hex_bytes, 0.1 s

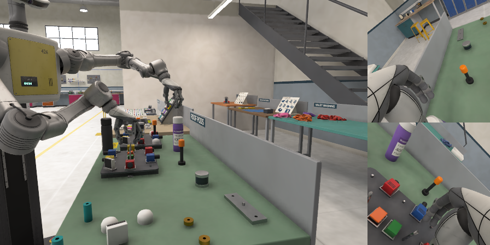R -240 221 971, 3 100 -9, 97 0 24, 41, tips 14 22 134, 26 79 136, 7 79 135, -11 43 70. L -62 91 1241, 0 100 0, -81 0 59, 45, tips 14 -20 134, 26 -81 136, 7 -82 136, -11 -43 71. Base. Camera 349, 0 15 99, 100 1 0

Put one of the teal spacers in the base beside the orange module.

6E17AC8297E08197B89A280080080080080080080080080080080280C8057FD7FE80080080091B800800800800800800800800800800800800800800800
